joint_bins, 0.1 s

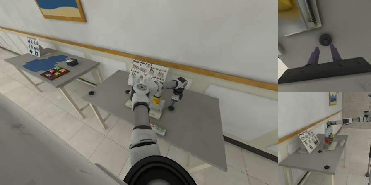R joints -37 88 102 73 88 79 55, 852 15 92, -1 0 -100, 100 -2 -1, 36. Torso joints 675. Base. Head 27 44. Camera 243 38 722, 64 33 -69, 46 -89 0

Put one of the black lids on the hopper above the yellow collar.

129 127 129 126 129 127 129 84 128 128 128 128 128 128
